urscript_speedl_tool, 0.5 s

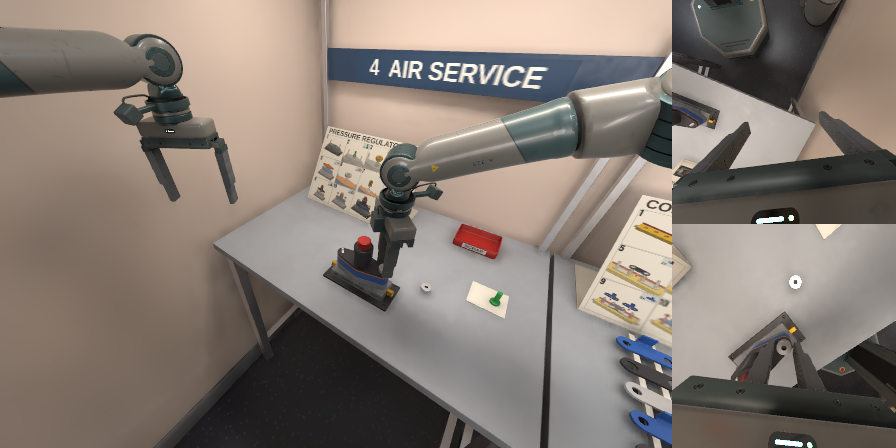R 120 448 419, 0 100 0, 13 0 -99, 34. L -304 291 490, 0 100 0, -100 0 7, 128. Base. Camera 1402, 0 60 80, 100 0 0

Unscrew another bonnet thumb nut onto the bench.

speedl(in_tool([-0.001, 0.000, 0.003, 0.00, 0.00, -0.21]), a=5) # right
rq_move(186) # right
speedl(in_tool([0.000, 0.000, 0.000, 0.00, 0.00, 0.00]), a=5) # left
rq_move(0) # left
set_base([0.000, 0.000, 0.000])
